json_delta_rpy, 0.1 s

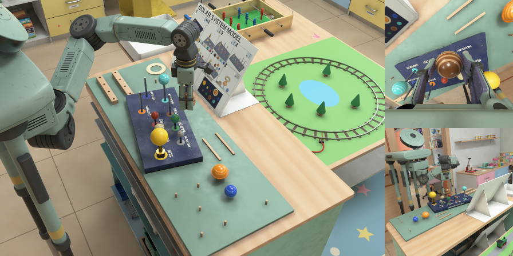R 652 -121 178, 1 -1 -100, -71 -70 0, 54. Base. Camera -17 -914 1029, 48 55 -69, 75 -66 0

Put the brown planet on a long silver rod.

{"arm": {"position": {"x": 1.1, "y": 22.7, "z": 2.2}, "grip": 0.38}}
